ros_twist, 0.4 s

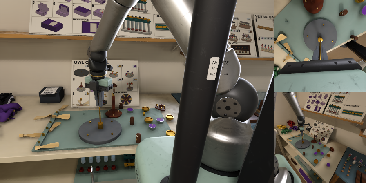R 415 331 956, 0 0 -100, -48 -88 0, 6. Camera -304 291 1295, 92 -17 -36, -16 -99 4

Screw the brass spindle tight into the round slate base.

twist: {linear: {x: 0.000, y: 0.000, z: 0.002}, angular: {x: 0.00, y: 0.00, z: -2.16}}
gripper: {position: 0.000}
